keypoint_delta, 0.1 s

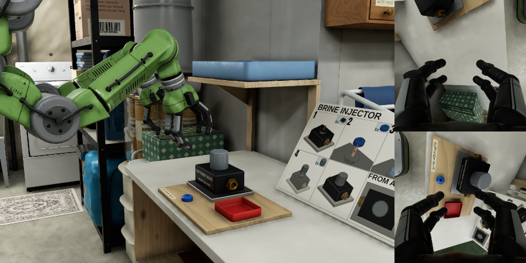R -11 208 997, 30 92 25, 69 -39 60, 57, tips 18 -38 146, 18 36 146, -18 36 146, -18 -36 146. L -102 223 1255, 37 92 14, -92 38 -5, 57, tips 18 38 146, 18 -35 146, -18 -35 146, -18 35 146. Base. Camera 403, 0 19 98, 100 1 0

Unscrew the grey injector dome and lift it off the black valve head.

R507501507498502500503497505t500499500i500503500m500503500r500497500 L512501490495502508505501481t500502500i500496500m500496500r500504500 B500500500
